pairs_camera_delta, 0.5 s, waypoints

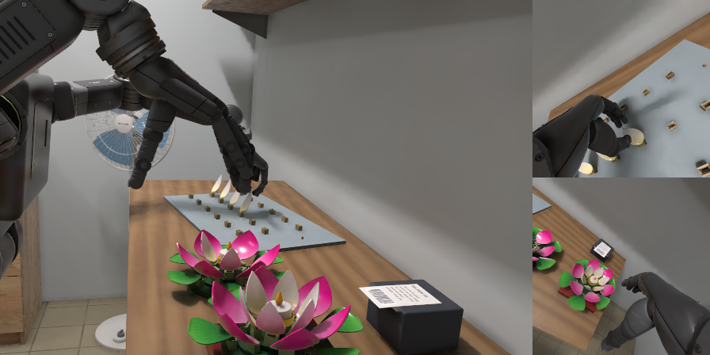R -89 2 563, -7 98 20, 97 1 26, 96, tips 15 -12 123, 21 106 124, 4 106 125, -13 107 122, -28 104 102. L -46 39 1446, -18 97 14, -87 -10 -48, 20, tips 15 -29 124, 24 -64 125, 7 -64 125, -10 -40 66, -21 -39 60. Base. Camera 425, 6 -98 -21

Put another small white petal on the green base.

R: position x=+0 y=+0 z=+0 rotation rx=+0.0 ry=+0.0 rz=+0.1 thumb thumb_x=+0 thumb_y=+0 thumb_z=+0 | L: position x=-2 y=+18 z=+3 grip=-1 thumb thumb_x=+0 thumb_y=+0 thumb_z=+0 index index_x=+0 index_y=+1 index_z=+0 ring ring_x=+0 ring_y=+0 ring_z=+0 little little_x=+0 little_y=+0 little_z=+0 | base forward=+0 left=+0 turn_left=+0.0
